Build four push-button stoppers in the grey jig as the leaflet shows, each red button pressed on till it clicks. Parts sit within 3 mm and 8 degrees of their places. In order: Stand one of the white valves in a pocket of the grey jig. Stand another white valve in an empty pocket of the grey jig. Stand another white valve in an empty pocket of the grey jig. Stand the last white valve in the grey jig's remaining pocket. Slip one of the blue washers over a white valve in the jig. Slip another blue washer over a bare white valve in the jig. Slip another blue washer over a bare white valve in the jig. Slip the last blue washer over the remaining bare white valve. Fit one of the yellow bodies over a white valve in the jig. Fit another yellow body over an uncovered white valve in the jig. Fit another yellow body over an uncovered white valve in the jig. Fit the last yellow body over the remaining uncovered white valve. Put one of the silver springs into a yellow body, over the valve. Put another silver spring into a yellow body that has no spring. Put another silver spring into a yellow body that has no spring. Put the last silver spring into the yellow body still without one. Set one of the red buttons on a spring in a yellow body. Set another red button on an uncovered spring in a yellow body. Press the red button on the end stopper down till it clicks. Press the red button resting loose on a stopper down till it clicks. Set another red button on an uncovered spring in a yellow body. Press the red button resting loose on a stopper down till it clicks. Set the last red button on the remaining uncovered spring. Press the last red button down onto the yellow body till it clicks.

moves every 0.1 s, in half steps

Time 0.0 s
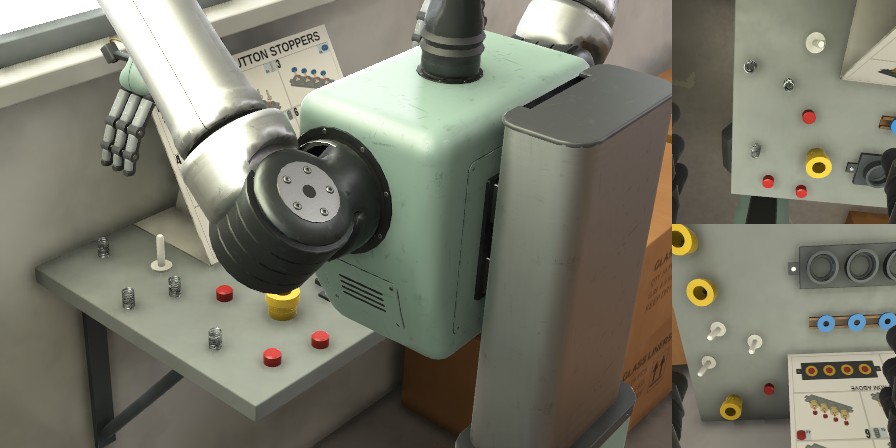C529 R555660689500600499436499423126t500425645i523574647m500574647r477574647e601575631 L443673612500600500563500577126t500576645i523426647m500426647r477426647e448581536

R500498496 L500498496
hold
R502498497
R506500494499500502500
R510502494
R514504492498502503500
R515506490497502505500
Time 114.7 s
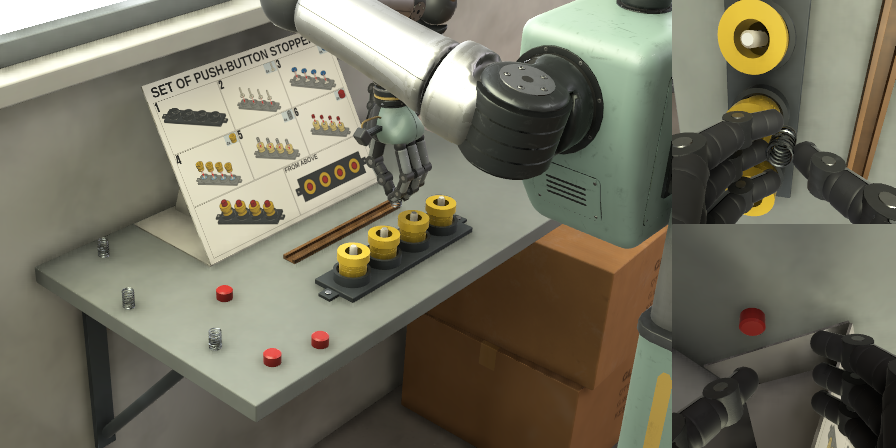C529 R527716735460587471551495414036t500473645i523526646m500527647r477526647e620624716 L534711659509599492426512566014t500514645i523490645m500483648r477492645e493613601

R486536540r500501500 L589490542498500499500m500511496e571478561
R495532516502504501500t500499500m500499500 L579490539t500492497i500501500
R499518502 L563492527501500498500m500512496
L541494517r500501500
L518496506501500498500i500501500
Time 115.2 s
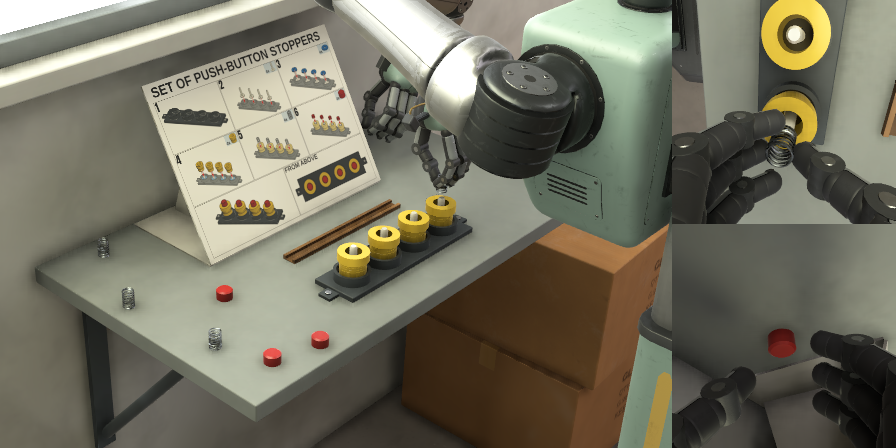C529 R526722739458586472549495413037t500472645i523526646m500526647r477526647e615629715 L551709667510599492426513566013t500514644i523491645m500483648r477493645e508611613

R500498496
L499498497
hold
hold
hold
R500496496 L499500495
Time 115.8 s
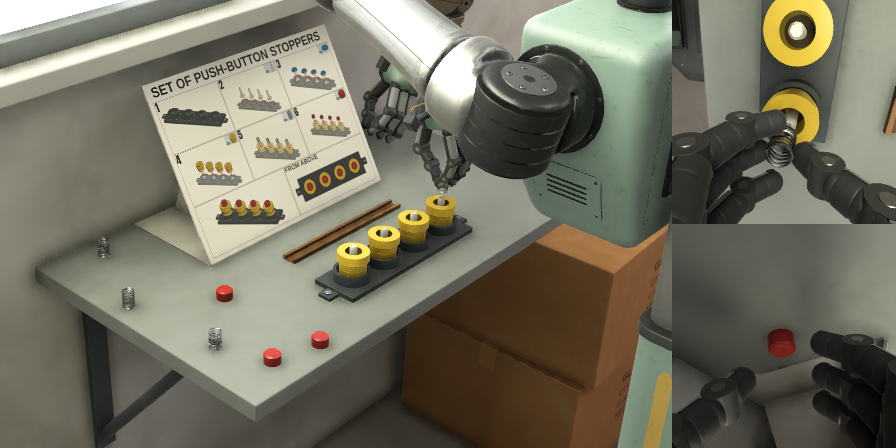C529 R526722739458586472549495413037t500472645i523526646m500526647r477526647e615629716 L551709667510599492426513566013t500514644i523492645m500483648r477493645e508611614

hold
R500496496 L498498496
L499498497
hold
hold
L499506497
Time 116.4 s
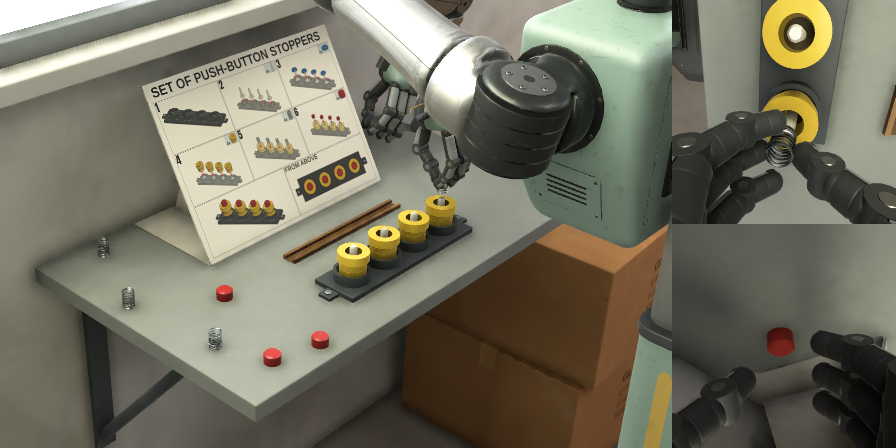C529 R526722739458587472549495413037t500472645i523526646m500526647r477526647e615629716 L551710667510599492426513566013t500514644i523492645m500483648r477493645e508611613

L499514497
L499518497
L499518497
L500518496
L502518497t500494498m500510497
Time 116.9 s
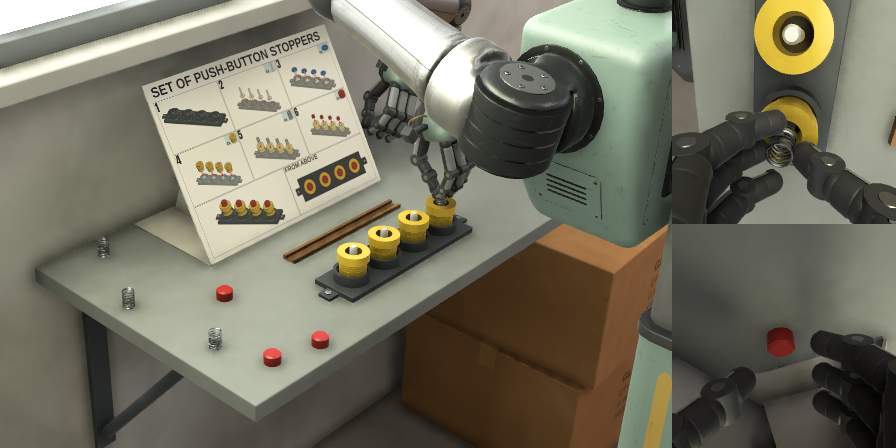C529 R526722739458587472549495413037t500472645i523526646m500526647r477526647e615629716 L550715667510599492426513566014t500514644i523492645m500483648r477493645e508614614

L501514498t500498499m500503499
L499508497t500501500m500499500
Li500499500r500499500
Lt500501500i500498500r500498500
Lt500501500m500499500
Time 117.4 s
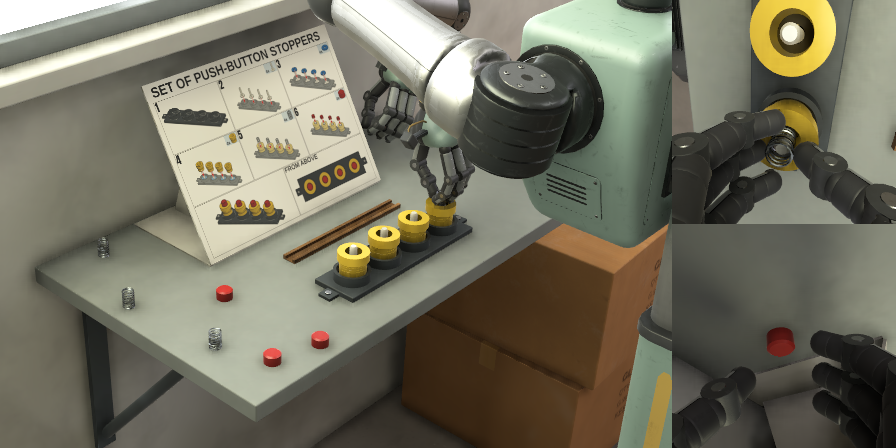C529 R526722739458587472549495413037t500472645i523526646m500526647r477526647e615629716 L550717667510599492426513566017t500516645i523491645m500481648r477492645e508616615

Lt500503500i500496500m500497500r500496500
Lt500508500i500491501m500494499r500490501
L499496497t500508500i500488501r500487501
L495480493i500490501m500498499r500489501
L488462484r500493501
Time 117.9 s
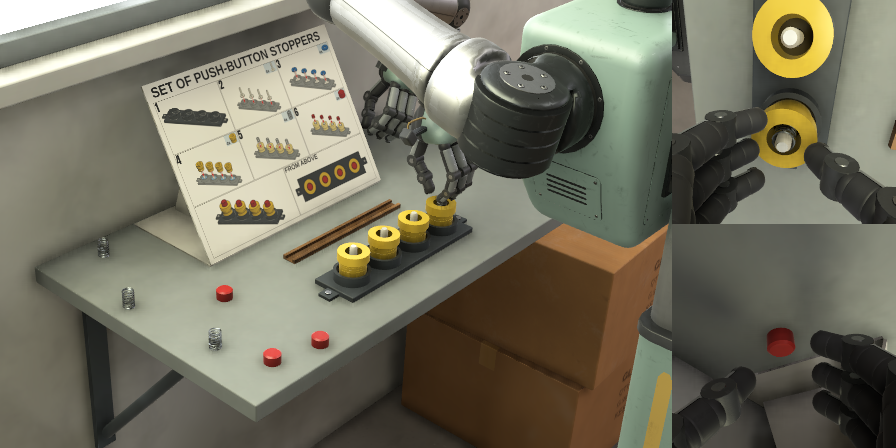C529 R526722739458586472549495413037t500472645i523526646m500526647r477526647e615629716 L550714666510599492426513566030t500523645i523479646m500476647r477479646e507615614

L470456464t500502500
L450462446502500501500m500501500
L437472434e444472440
L431480428
L430486425499500502500
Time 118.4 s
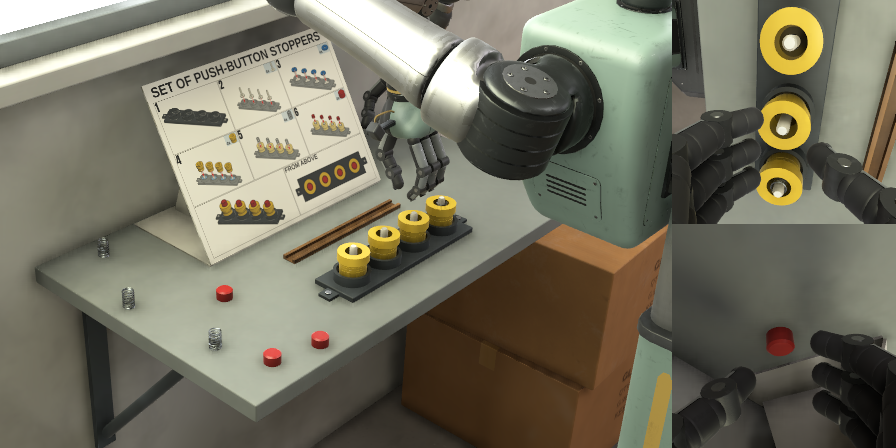C529 R526722739458587472549495413037t500472645i523526646m500526647r477526647e615629716 L534706650509599493426512566030t500525645i523478646m500477647r477478646e493607599

L430490425501500503500
L429492427
L428494424
L428496424499500502500e462490418
L430496425501500503500e469490418
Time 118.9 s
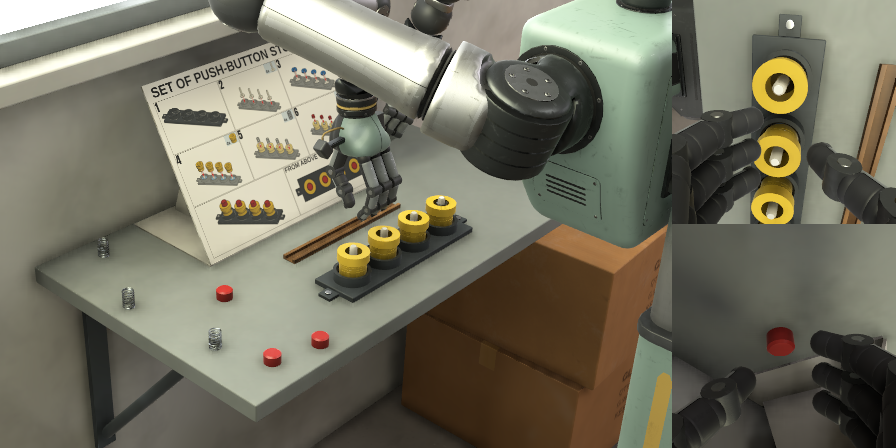C529 R526722739458587472549495413037t500472645i523526646m500526647r477526647e615629716 L514705630507600494426510566030t500525645i523478646m500477647r477478646e480605576

L432498426e471496414
L430498425502500501500
L429500427
L429502427501500503500
L429502427
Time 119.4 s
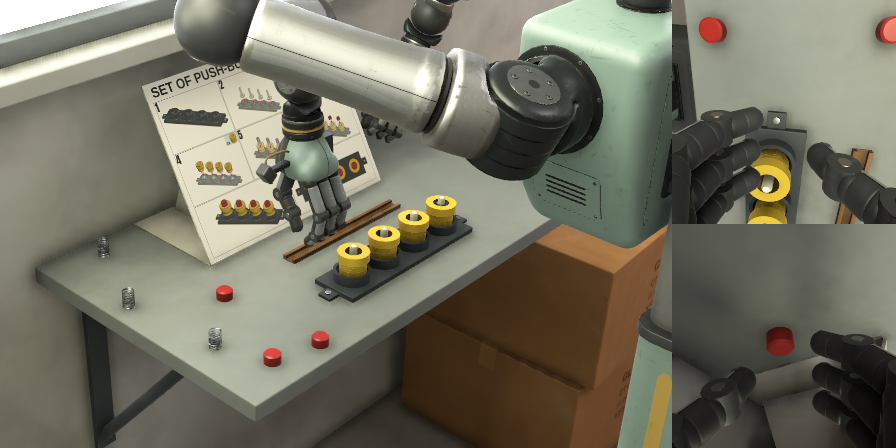C529 R526722739458587472549495413037t500472645i523526646m500526647r477526647e615629716 L495705610506600495426508567030t500525645i523478646m500477647r477478646e473606550

L430504425e497508417
L429506427501500503500e502508420
L431508428e504514424
L431512428501500503500e506522430
L432518429e507524435
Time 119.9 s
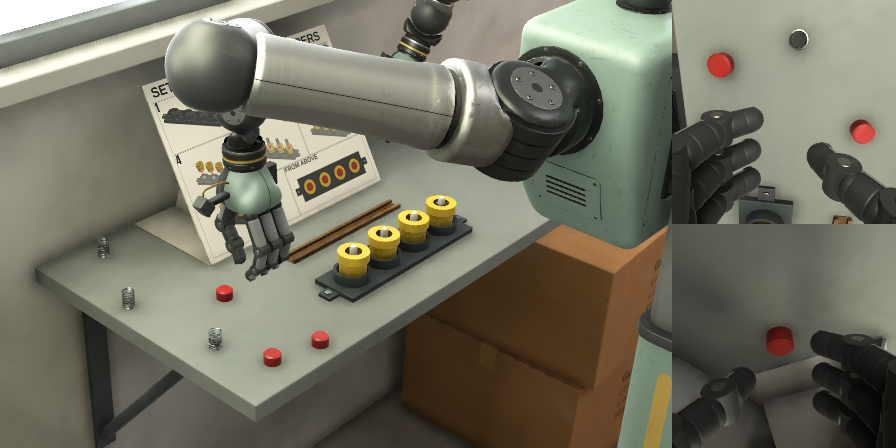C529 R526722739458587472549495413037t500472645i523526646m500526647r477526647e615629716 L475708590505600496426506567030t500525645i523478646m500477647r477478646e474610526

L438528435e507526444
L447536444501500503500e506526462
L466536462
L485528482
L497516494
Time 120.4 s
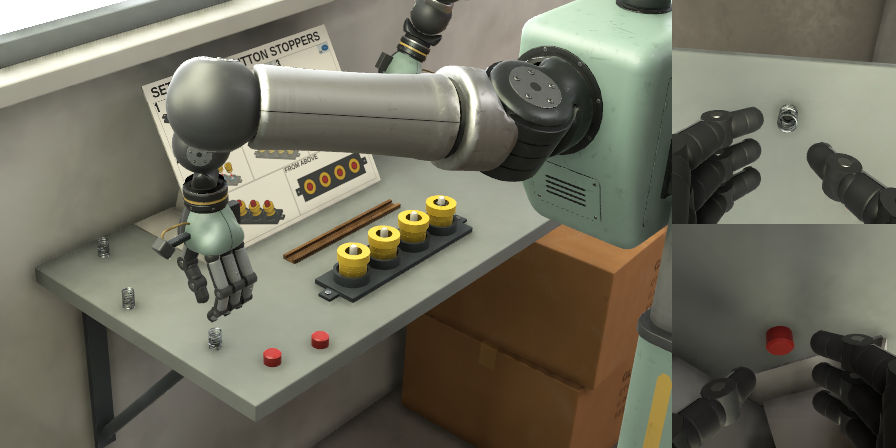C529 R525722739459587472549495413037t500472645i523526646m500526647r477526647e615629716 L465717579504600496426506567030t500525645i523478646m500477647r477478646e476616516

hold
hold
hold
hold
L502498501
L503498502
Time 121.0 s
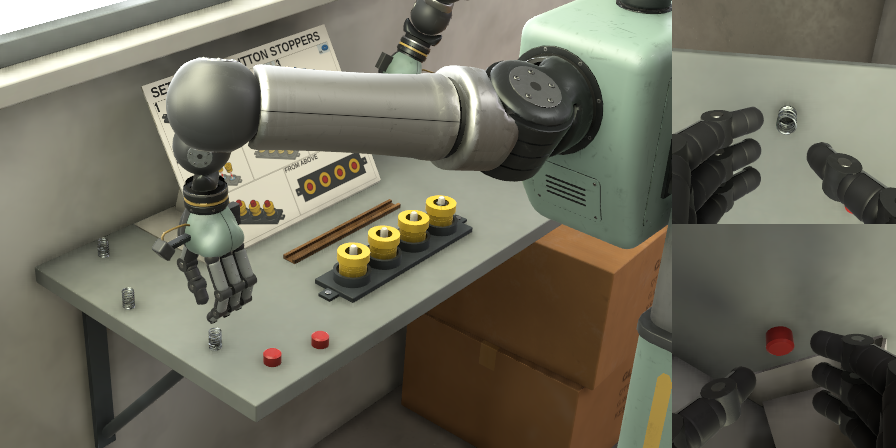C529 R526722739459587472549495413037t500472645i523526646m500526647r477526647e615629716 L465717579504600496426505567030t500525645i523478646m500477647r477478646e476616516

hold
hold
hold
L501530498
L501558498
L501554498e491530511
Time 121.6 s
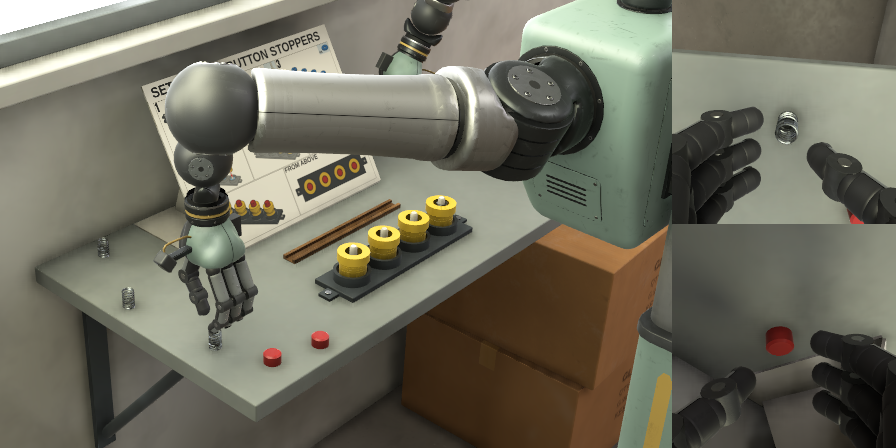C529 R526722739458587472549495413037t500472645i523526646m500526647r477526647e615629716 L465724579504600496426506567030t500525645i523478646m500477647r477478646e475618518

L501534498t500498500i500501500m500502500r500501500e494528506
L504520498t500495500i500504500m500506500r500505500e497516505
L503512499t500492500i500508500m500509500r500508500e497506505
Lt500490500i500510500m500506500r500510500e498502508
Lt500495500i500504500m500506500r500505500
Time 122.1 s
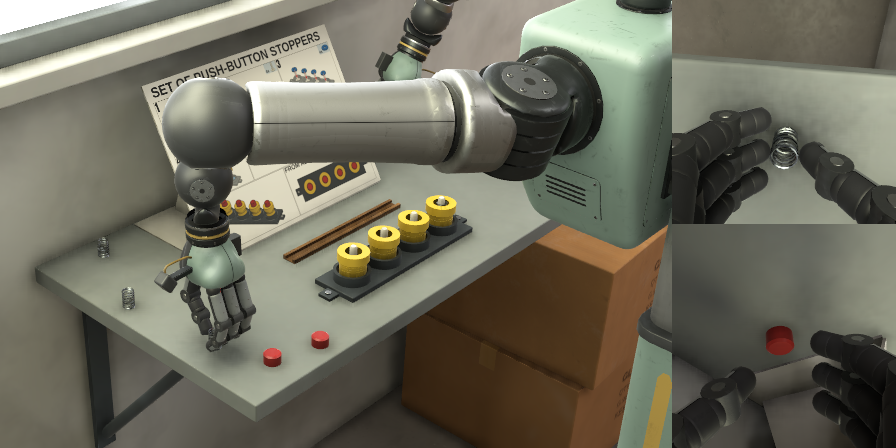C529 R526722739458587472549495413037t500472645i523526646m500526647r477526647e615629716 L465730579504600496426505567019t500520645i523483646m500483647r477483646e474622518

L500498500t500499500i500504500m500501500r500504500
Lt500497499i500500499m500504499r500500499
L500498500t500493497i500502499m500506498r500502499
L502494501t500489495i500503498m500507497r500503498
L503476502t500490496i500503499m500508497r500503499
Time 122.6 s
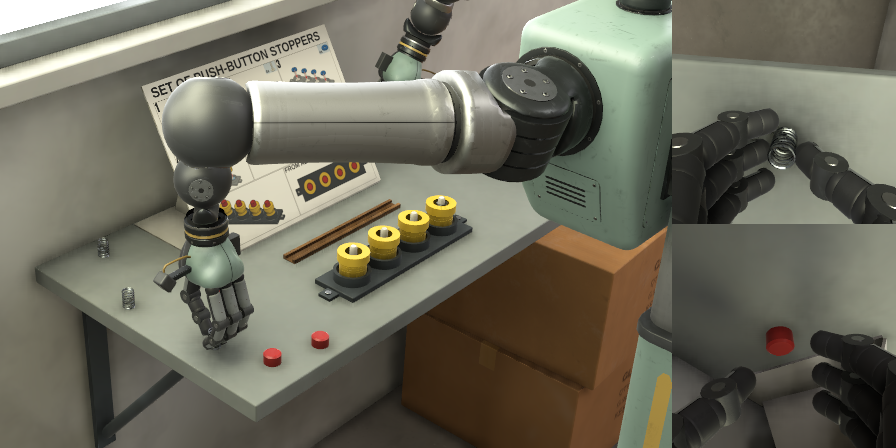C529 R526722739459587472549495413037t500472645i523526646m500526647r477526647e615629716 L465729579504600496426505567014t500515644i523488645m500483647r477488645e474622518

L509454505m500509497
L524444518t500493498m500511496r500502500
L541444537t500494498i500501500
L558452556499500497500m500512496e490470557
L568464567498500496500
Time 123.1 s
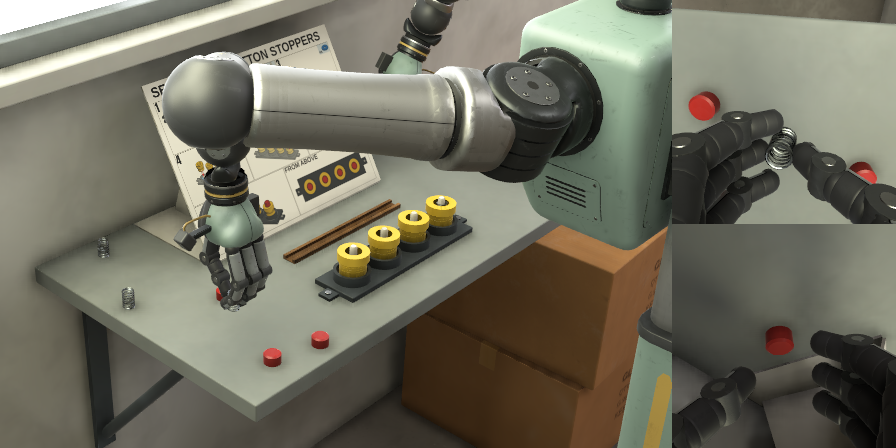C529 R526722739459587472549495413037t500472645i523526646m500526647r477526647e615629716 L473716587504600496426506567014t500514644i523490645m500483647r477491645e473616523

L575474571
L576478572498500499500
L576482572499500497500e497482593
L576488572499500497500e503482599
L577492570499500497500
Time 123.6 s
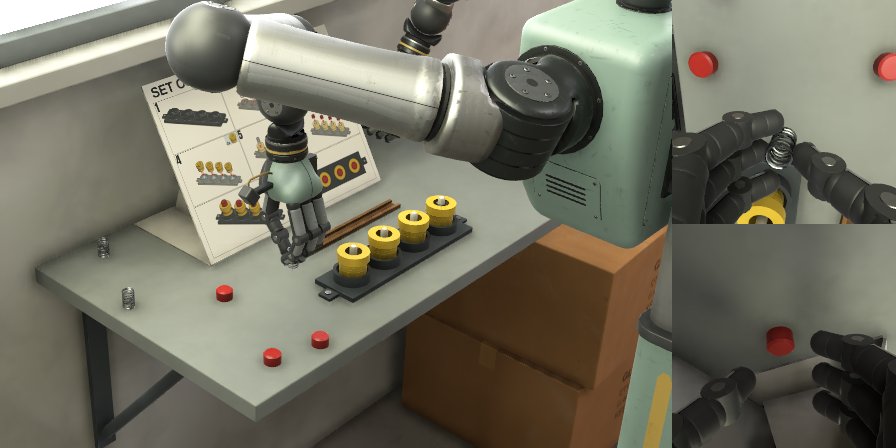C529 R526722739459587472549495413037t500472645i523526646m500526647r477526647e615629716 L493711608506600494426508567014t500514644i523490645m500483647r477491645e472611547

L576492572499500497500
L577494574499500497500
L575496573499500497500
L576496572499500497500
L578496573e540500599
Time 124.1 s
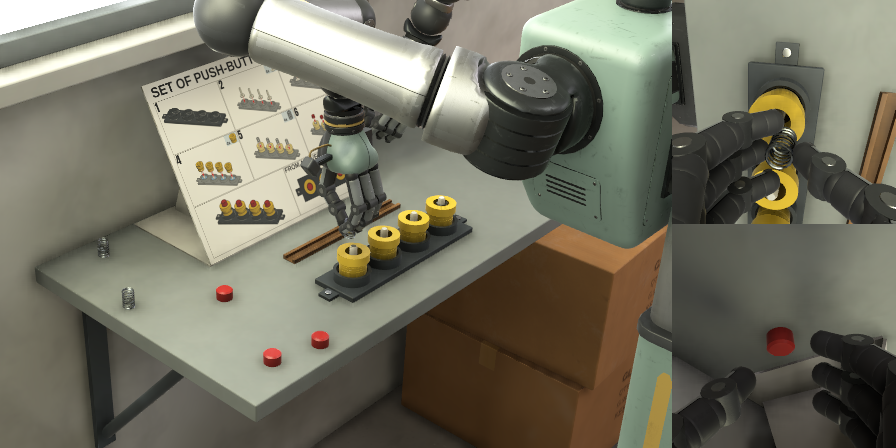C529 R526722739459587472549495413037t500472645i523526646m500526647r477526647e615629716 L514709629508599493426511567014t500514644i523490645m500483647r477491645e477611573

L575498573498500499500
L575498573
L571500569499500497500
L566498561
L550498545e545488551
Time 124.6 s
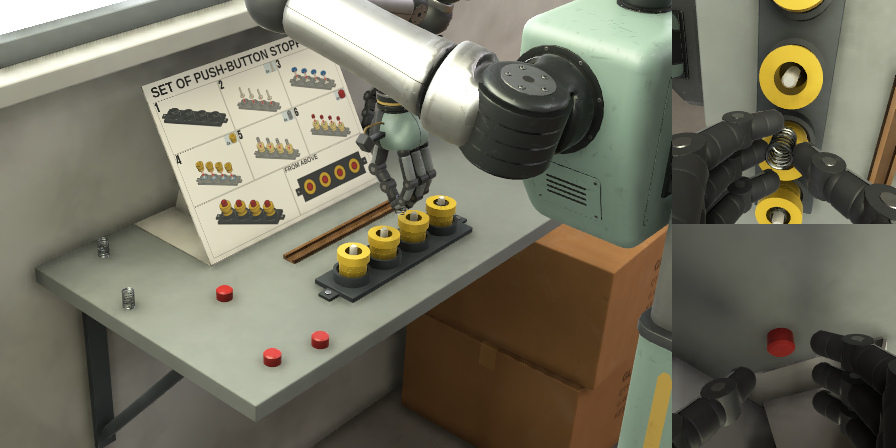C529 R526722739458587472549495413037t500472645i523526646m500526647r477526647e615629716 L532710647509599491426513566014t500514644i523490645m500483647r477491645e490612597

L531498530e537478535
L514498512e519486515
L504498500501500498500t500494498i500501500m500513495
hold
hold
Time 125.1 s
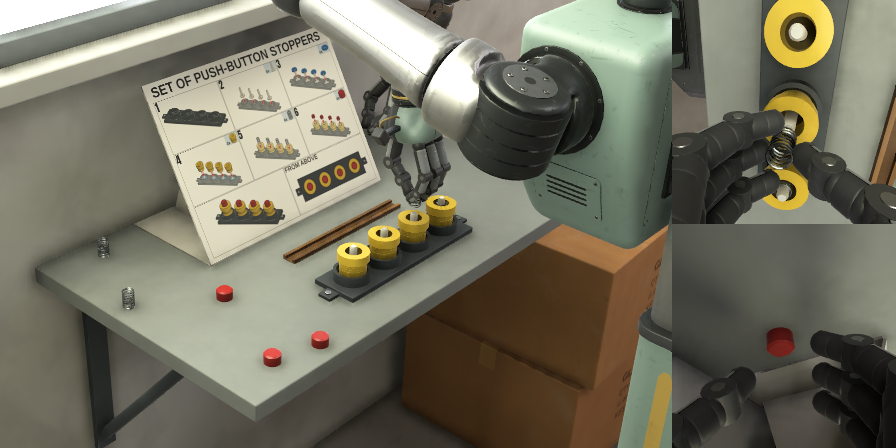C529 R526722739458587472549495413037t500472645i523526646m500526647r477526647e615629716 L538709653510599491426513566014t500514644i523491645m500483647r477491645e495609602

hold
hold
L499500497
L498500496
hold
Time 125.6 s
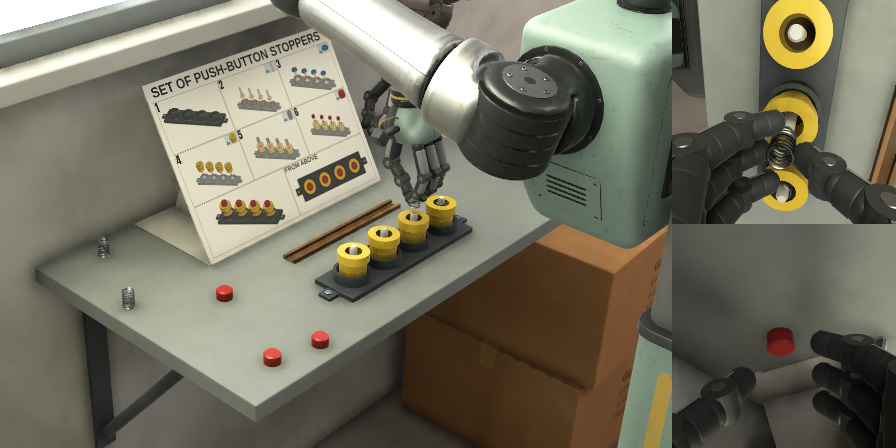C529 R526722739458587472549495413037t500472645i523526646m500526647r477526647e615629716 L538710653510599491426513566014t500514644i523491645m500483647r477491645e495609601

hold
L500498496
hold
L501502498
L501510498
L501518498
L499518497
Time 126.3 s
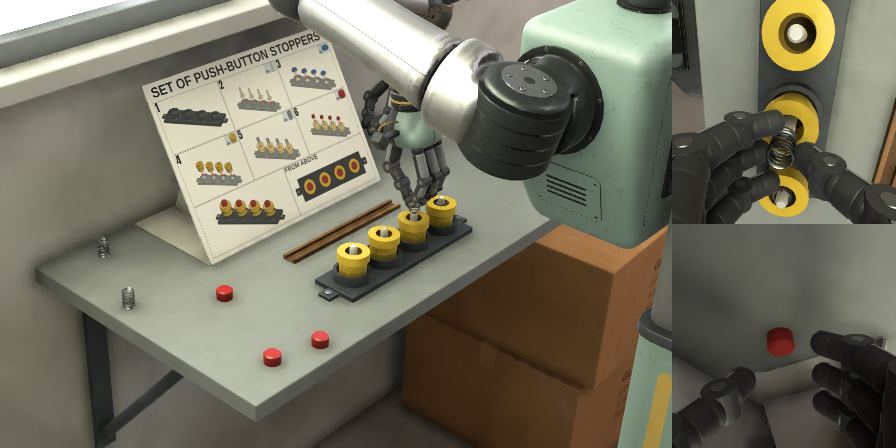C529 R526722739458587472549495413037t500472645i523526646m500526647r477526647e615629716 L538712653510599491426513566014t500514644i523491645m500483647r477491645e495610602

L499518497
L502518497
L502516497t500497499m500507498
L501512498t500499500m500501500
L501508498t500501500i500499500m500499500r500499500
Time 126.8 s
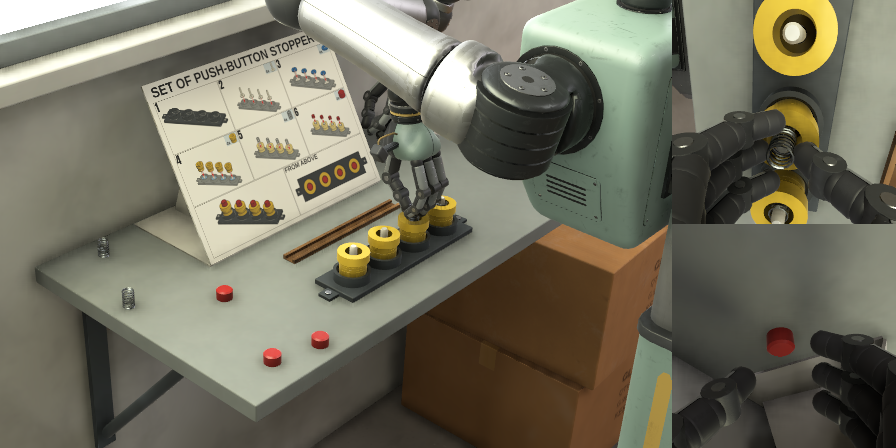C529 R526722739458587472549495413037t500472645i523526646m500526647r477526647e615629716 L538717653510599491426513566015t500515644i523491645m500483647r477491645e495613603

hold
Lt500501499i500498500m500499499r500498500
Lt500501500i500498500r500498500
Lt500505500i500494501m500495500r500494501
Lt500508500i500490501m500494500r500489501
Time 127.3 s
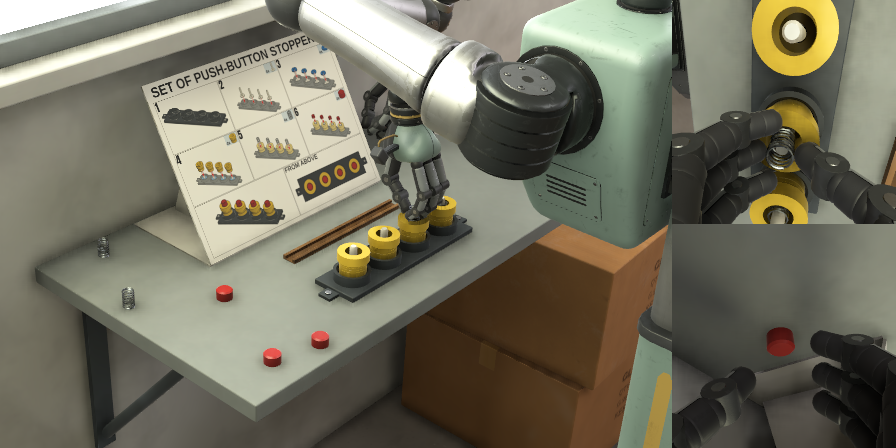C529 R526722739458587472549495413037t500472645i523526646m500526647r477526647e615629716 L538717653510599491426513566019t500517644i523489645m500480647r477488645e495614603

L496486495i500490501r500490501
L491468492t500505500i500492501m500499499r500492501
L469460482m500501500
L437464469502500501500m500501500
L413476459
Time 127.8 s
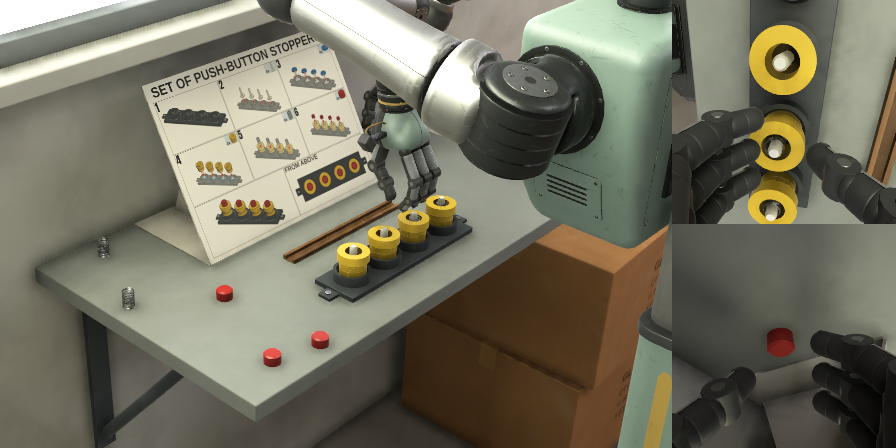C529 R526722739458586472549495413037t500472645i523526646m500526647r477526647e615629716 L531710650509599492426512566030t500524644i523478646m500477647r477478646e490609596

L404488454502500501500e461482436
L402494453501500503500
L404496454501500503500
L404498454
L400498454501500503500
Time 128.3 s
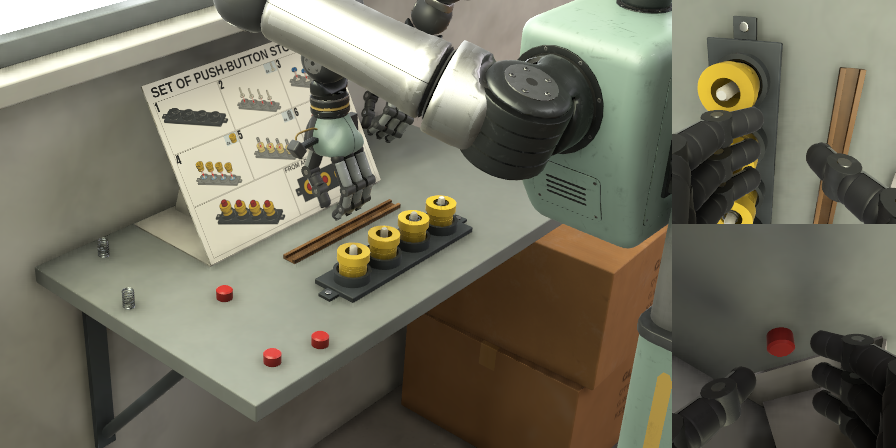C529 R526722739458587472549495413037t500472645i523526646m500526647r477526647e615629716 L504708637508599493426511566030t500524644i523478646m500477647r477477646e480606577

L403498456
L404500454502500501500e483498446
L404500454503500502500e488492452
L402498453e489496455
L402498453501500503500
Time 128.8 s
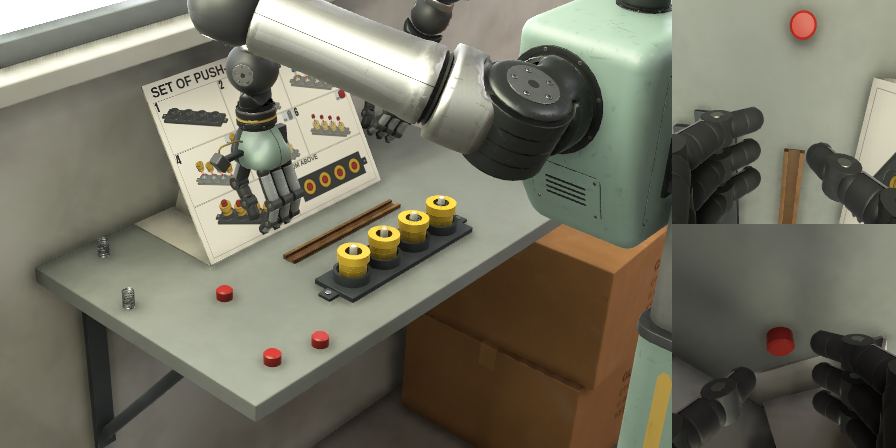C529 R526722739458587472549495413037t500472645i523526646m500526647r477526647e615629716 L477709625507600495426509567030t500524644i523478646m500477647r477477646e475605561

L403498456501500503500
L401498455501498503500
L401498455502498504500
L404500454e492520482
L404504454e493522492
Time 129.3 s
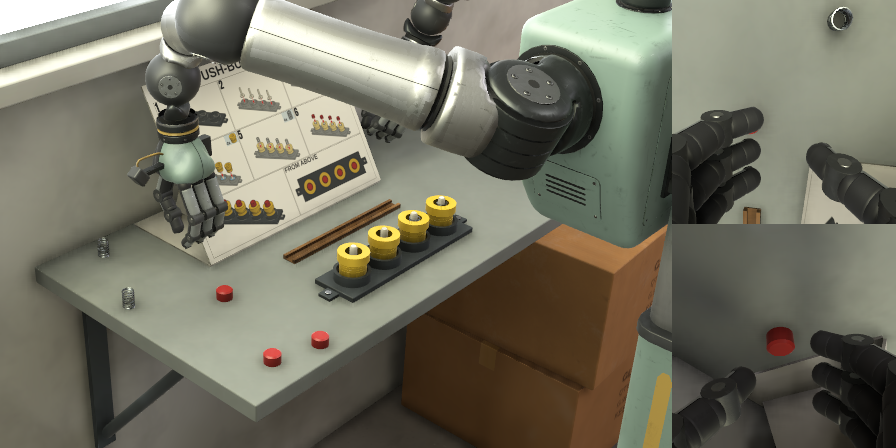C529 R526722739458587472549495413037t500472645i523526646m500526647r477526647e615629716 L449709612505600496426507566030t500524644i523478646m500477647r477477646e473607552

L409514457501500503500e495524501
L414524462e493534508
L436532470501500503500e492542509
L466534483
L486526492
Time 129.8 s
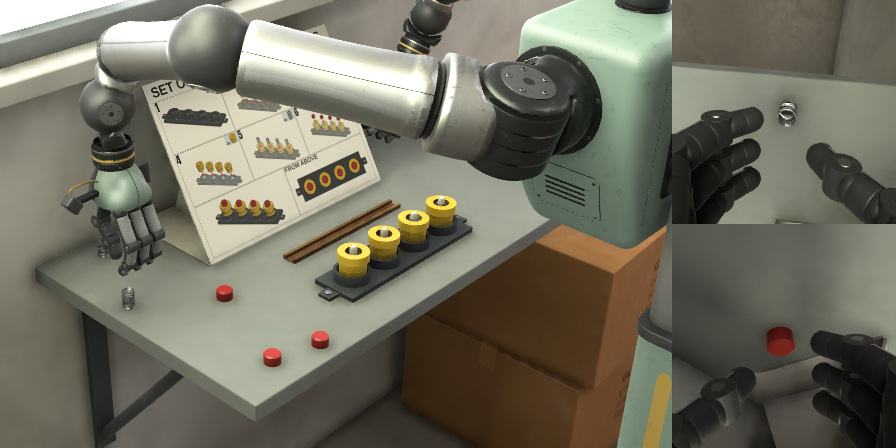C529 R525722739459587472549495413037t500472645i523526646m500526647r477526647e615629716 L430716603505600496425506566030t500524644i523478646m500477647r477477646e471615552

hold
hold
hold
L503498499
hold
hold
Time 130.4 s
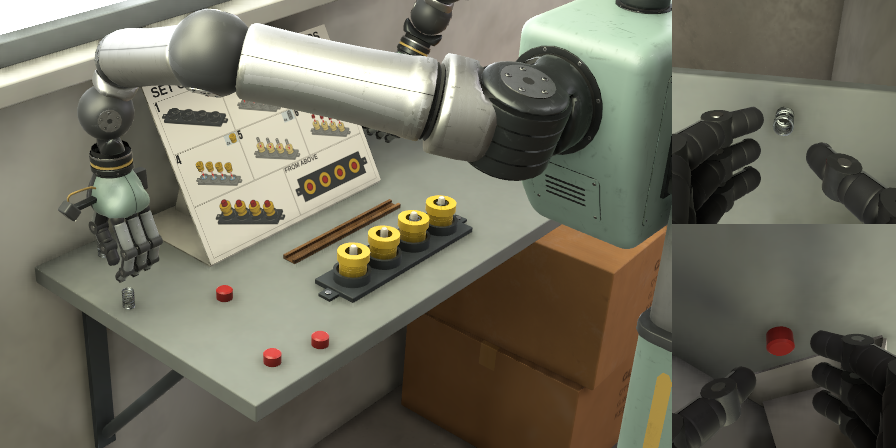C529 R526722739459587472549495413037t500472645i523526646m500526647r477526647e615629716 L429717603504600496425505566030t500524644i523478646m500477647r477477646e471616553

L504498500
hold
hold
hold
L504530498
L506558497e494546506
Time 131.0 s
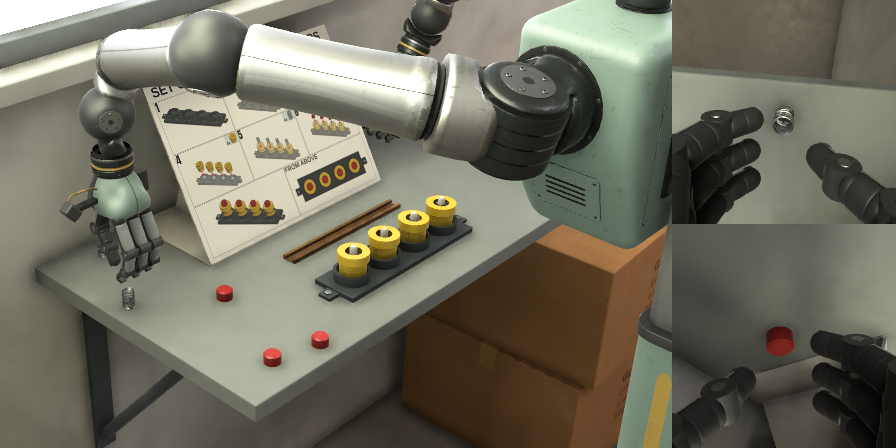C529 R526722739458587472549495413037t500472645i523526646m500526647r477526647e615629716 L430720603504600496425505566030t500524644i523478646m500477647r477477646e471617553

L506556497e494548506
L504534498t500499500i500501500m500502500r500501500e498528508
L501520498502500501500t500496500i500504500m500506500r500505500
L504512498t500492500i500508500m500509500r500508500
L503504499t500490501i500510501m500505500r500510500
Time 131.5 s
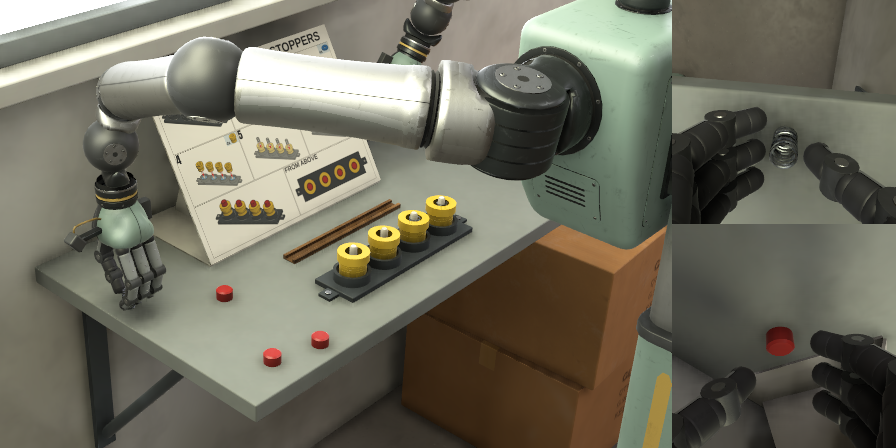C529 R526722739459587472549495413037t500472645i523526646m500526647r477526647e615629716 L430730603504600497425505566022t500521644i523481646m500481647r477481647e470625553

Lt500496501i500504501m500506500r500505500
L500498500i500504500m500505500r500504500
L500498500t500498499i500501499m500504499r500500499
L500498500t500493497i500503499m500505498r500502499
L503496499t500489495i500504498m500506497r500503498
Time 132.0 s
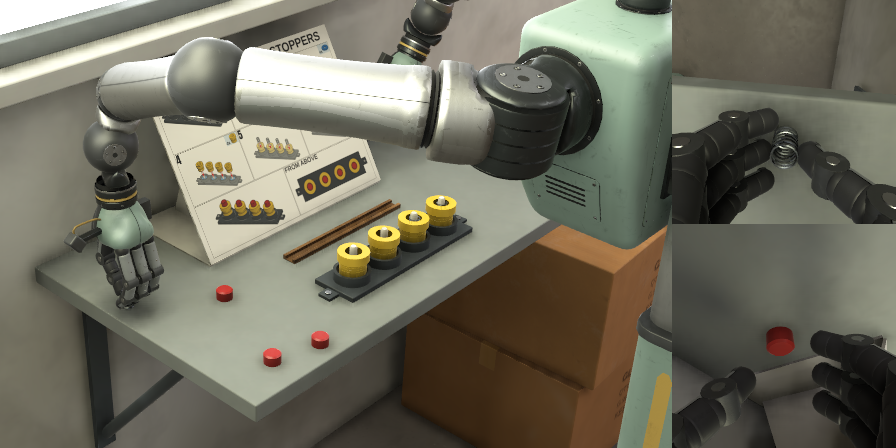C529 R526722739458587472549495413037t500472645i523526646m500526647r477526647e615629716 L430730603504600497425505566015t500517645i523487646m500484647r477487646e470625554

L505480499
L512464503i500503499m500509497r500504499
L541460512t500493498m500511497
L570462522498500499500m500512496
L585468528
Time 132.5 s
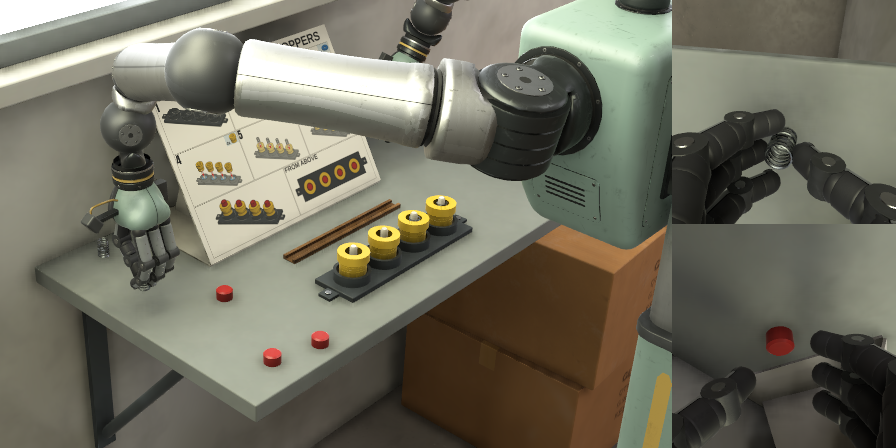C529 R526722739459587472549495413037t500472645i523526646m500526647r477526647e615629716 L438722606504600497425505567014t500514644i523491645m500482648r477492645e470620550

L592474532498500496500
L595480531
L598482533e503490523
L597484532498500496500e505486528
L597484532e506486534
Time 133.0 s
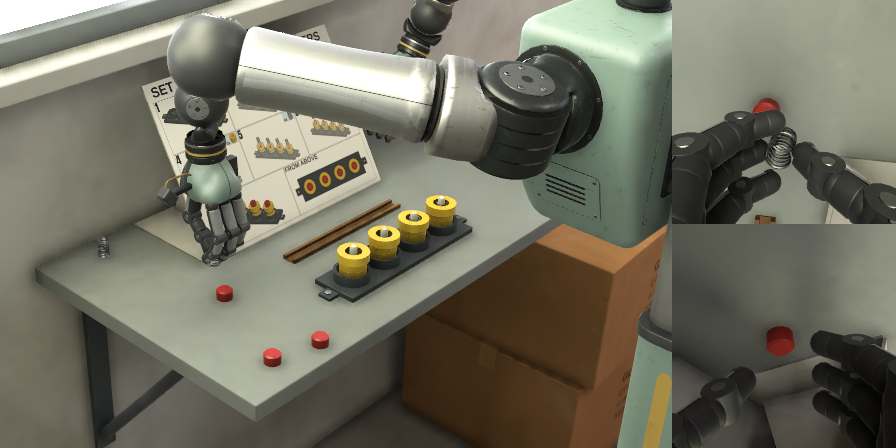C529 R526722739459587472549495413037t500472645i523526646m500526647r477526647e615629716 L461717615505600495426507566014t500514644i523491645m500483648r477492644e471616552

L597486532e510480543
L597486532498500499500e511478545
L597486532498500496500
L595488531
L595488531
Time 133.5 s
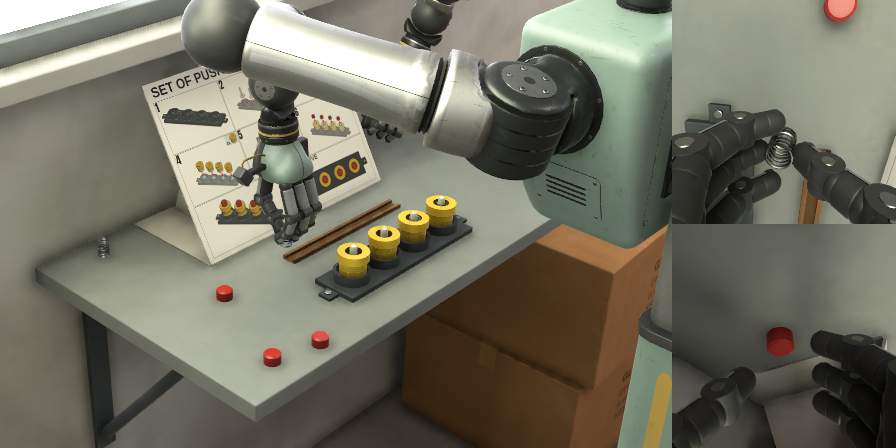C529 R526722739458587472549495413037t500472645i523526646m500526647r477526647e615629716 L490713626507600493426510566014t500514644i523491645m500483648r477492644e474613564

L595488531498500499500e519494559
L598488533498500496500e529478570
L597490532e531478566
L590490529i500501500m500513496
L580490525498500499500
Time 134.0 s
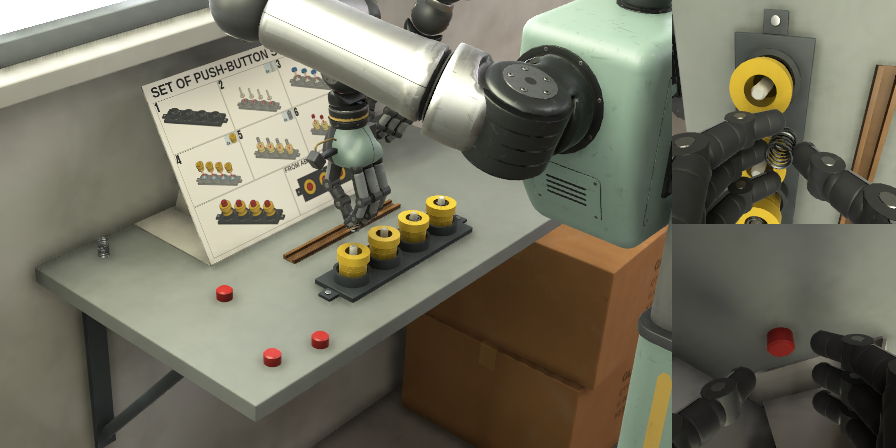C529 R526722739458587472549495413037t500472645i523526646m500526647r477526647e615629716 L516711635509599492426512566014t500514644i523492645m500483648r477492644e480609580

L562492520
L541496512499500497500
L519498504
L505498499
hold
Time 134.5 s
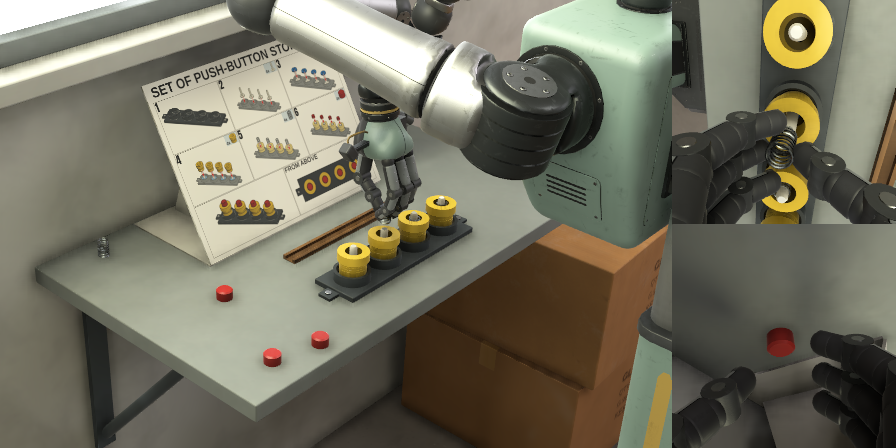C529 R526722739458587472549495413037t500472645i523526646m500526647r477526647e615629716 L526710639510599491426513566013t500514644i523492645m500483648r477492644e484610587

hold
hold
hold
L498498496
hold
hold
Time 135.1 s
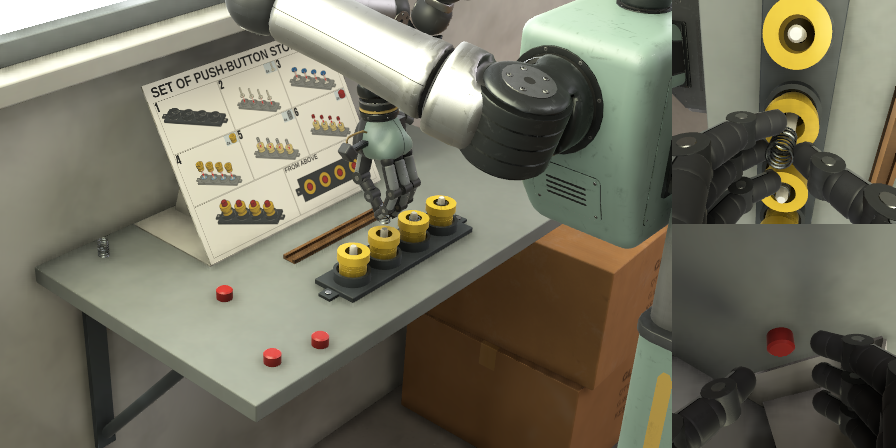C529 R526722739458587472549495413037t500472645i523526646m500526647r477526647e615629716 L526710639510599491426513566013t500514644i523492645m500483648r477492644e484610587

hold
L499508497
L499516497m500513495r500501500
L501518498
L501518498
